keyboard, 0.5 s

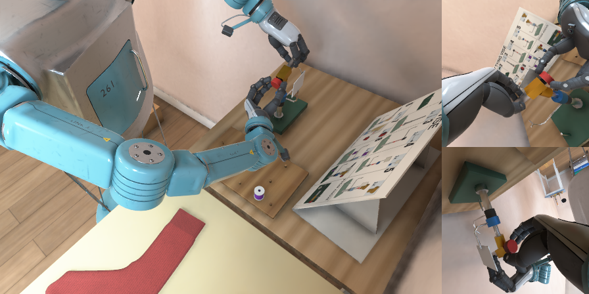R 107 549 616, 62 -31 73, -63 36 69, 33, tips 15 23 124, 24 71 125, 6 71 125. L 157 516 674, 38 92 10, -69 21 70, 12, tips 16 -32 124, 25 -59 126, 6 -59 125. Base. Camera 1507, -5 79 60, 100 7 0

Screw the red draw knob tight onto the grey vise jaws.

R> k7 e3 l8 x1 L> x12
